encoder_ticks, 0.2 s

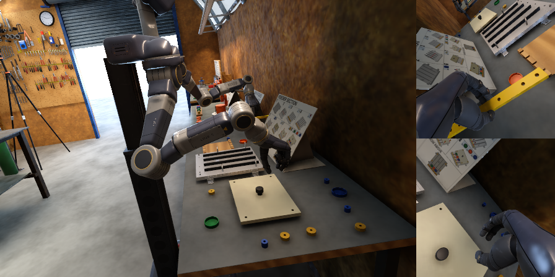R joints -76 -40 96 109 58 -74 -26, 401 -353 142, 1 0 -100, 94 34 1, 27, tips 15 25 124, 24 68 125, 6 68 125, -10 41 66, -21 39 59. L joints 52 54 -46 54 72 -105 -99, 488 363 127, 0 0 -100, -1 100 0, 16, tips 15 -30 125, 23 -62 125, 6 -62 126, -10 -42 56, -22 -42 51. Torso joints 714. Base. Camera 190 -1044 519, 1 94 -33, 99 -6 -14
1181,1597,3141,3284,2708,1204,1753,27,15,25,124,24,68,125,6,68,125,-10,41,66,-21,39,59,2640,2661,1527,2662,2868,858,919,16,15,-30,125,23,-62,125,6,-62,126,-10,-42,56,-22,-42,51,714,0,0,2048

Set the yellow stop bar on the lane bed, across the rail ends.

1182,1597,3140,3284,2708,1204,1753,28,15,25,125,24,68,125,6,68,125,-10,41,66,-21,40,59,2638,2662,1528,2660,2869,859,919,2,16,-54,116,22,-50,122,6,-50,121,-10,-43,56,-22,-42,51,715,0,0,2048
